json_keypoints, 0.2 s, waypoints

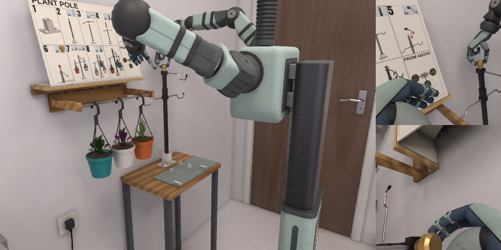R 636 -243 1265, -3 -12 -99, 79 60 -10, 23, tips 11 21 104, 20 57 105, 5 57 105, -8 34 52. L 493 63 1288, -4 -70 -72, -92 30 -24, 81, tips 13 10 103, 18 -89 104, 3 -89 105, -11 -90 102. Base. Camera -215 917 1333, 50 -82 -26, -85 -52 -1
{"right": {"points": [639.2, -228.7, 1384.1, 618.5, -256.0, 1267.0, 652.9, -230.0, 1262.9], "thumb": [11.4, 21.4, 104.2], "index": [20.1, 57.2, 105.1], "middle": [5.0, 57.3, 104.8], "ring": [-8.0, 33.7, 51.8]}, "left": {"points": [497.1, 146.5, 1374.4, 446.4, 77.8, 1276.2, 539.3, 47.9, 1300.7], "thumb": [12.6, 10.3, 103.3], "index": [17.8, -89.0, 104.3], "middle": [3.3, -89.5, 105.3], "ring": [-10.6, -90.1, 102.1]}, "base": [0.0, 0.0, 0.000]}

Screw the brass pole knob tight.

{"right": {"points": [648.2, -232.0, 1384.5, 623.9, -245.0, 1266.9, 652.2, -242.0, 1264.2], "thumb": [14.4, 39.3, 99.2], "index": [19.2, 47.2, 103.1], "middle": [5.0, 48.3, 101.8], "ring": [-8.0, 33.7, 50.2]}, "left": {"points": [498.1, 147.6, 1374.1, 447.4, 78.9, 1276.0, 540.3, 49.1, 1300.3]}}
